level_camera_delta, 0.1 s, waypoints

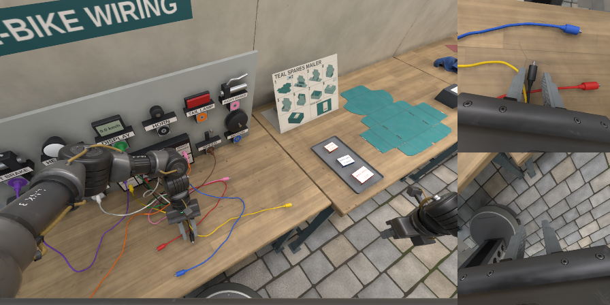R 489 643 196, -1 100 10, 99 0 10, 28. L -141 773 235, 18 81 -56, -95 0 -31, 28. Base. Head 0 52. Camera 1596, 0 78 62, 100 0 0

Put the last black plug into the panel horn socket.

R500500500500501501500 L501506496500500500500 B500500500 E496502
